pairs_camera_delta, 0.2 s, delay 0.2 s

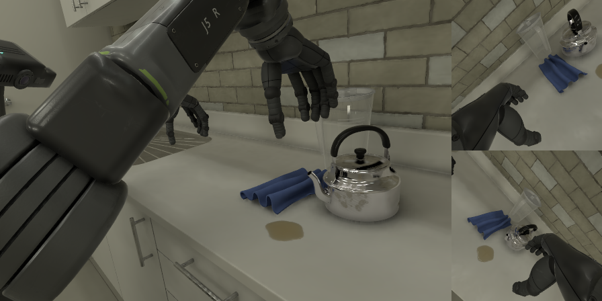R 105 -46 471, 20 95 26, 64 -33 70, 75, tips 15 2 124, 21 92 126, 4 92 125, -12 92 122, -28 94 107. L -95 -39 791, 13 95 27, -84 25 -49, 75, tips 15 -2 124, 21 -92 126, 4 -92 125, -12 -92 122, -28 -94 107. Camera 353, -12 -95 -29

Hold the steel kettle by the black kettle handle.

R: position x=+38 y=-20 z=+44 rotation rx=-4.3 ry=-13.5 rz=-11.7 grip=-23 thumb thumb_x=+0 thumb_y=+12 thumb_z=+0 index index_x=+0 index_y=-12 index_z=+0 middle middle_x=+0 middle_y=-12 middle_z=+0 ring ring_x=+0 ring_y=-12 ring_z=+0 little little_x=+0 little_y=-13 little_z=+2 | L: position x=+71 y=+18 z=-8 rotation rx=-0.6 ry=+11.0 rz=+1.3 grip=-14 thumb thumb_x=+0 thumb_y=-7 thumb_z=+0 index index_x=+0 index_y=+6 index_z=+0 middle middle_x=+0 middle_y=+7 middle_z=+0 ring ring_x=+0 ring_y=+7 ring_z=+0 little little_x=+0 little_y=+7 little_z=+1
